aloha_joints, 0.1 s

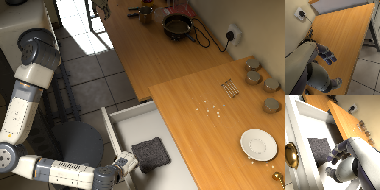R joints -51 38 51 99 105 -67 -89, 252 -537 922, 24 1 -97, 72 67 18, 11, tips 15 34 124, 24 60 125, 6 59 125, -10 40 66, -21 39 60. L joints -8 89 -19 116 92 -30 -25, 416 357 969, 1 0 -100, -73 68 -1, 41, tips 15 -19 124, 24 -75 125, 6 -75 125, -10 -41 66, -21 -39 59. Torso joints 812. Camera 134 -984 2004, 22 56 -80, 93 -37 0
[-0.147, 1.559, -0.338, 2.031, 1.608, -0.523, -0.431, 0.42, 0.015, -0.019, 0.124, 0.024, -0.075, 0.125, 0.006, -0.075, 0.125, -0.010, -0.041, 0.066, -0.021, -0.039, 0.059, -0.883, 0.657, 0.886, 1.735, 1.832, -1.169, -1.545, 0.11, 0.015, 0.034, 0.124, 0.024, 0.060, 0.125, 0.006, 0.059, 0.125, -0.010, 0.040, 0.066, -0.021, 0.039, 0.060, 0.812]

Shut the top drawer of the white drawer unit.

[-0.146, 1.554, -0.337, 2.031, 1.600, -0.528, -0.426, 0.42, 0.015, -0.019, 0.124, 0.024, -0.075, 0.125, 0.006, -0.075, 0.125, -0.010, -0.041, 0.065, -0.022, -0.039, 0.059, -0.856, 0.458, 1.014, 1.680, 1.882, -1.247, -1.704, 0.04, 0.016, 0.039, 0.122, 0.023, 0.056, 0.124, 0.006, 0.056, 0.123, -0.010, 0.040, 0.066, -0.021, 0.039, 0.059, 0.813]
